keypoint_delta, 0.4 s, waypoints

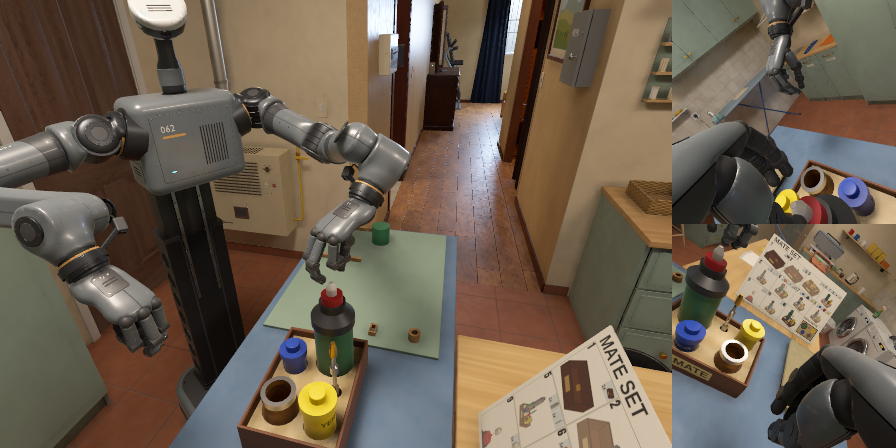R -313 419 429, 0 100 0, 89 -1 -46, 5, tips 16 36 124, 24 58 125, 6 58 125, -13 40 66. L -26 381 557, -10 99 -9, 73 14 67, 40, tips 17 -19 123, 26 -75 124, 6 -75 125, -13 -40 66. Base. Camera 663, -2 46 89, 100 4 0

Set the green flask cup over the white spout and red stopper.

R500500500496500502504500498t500500500i500500500m500500500r500500500 L503487515508501506498500495t500505500i501494500m500495500r500500499
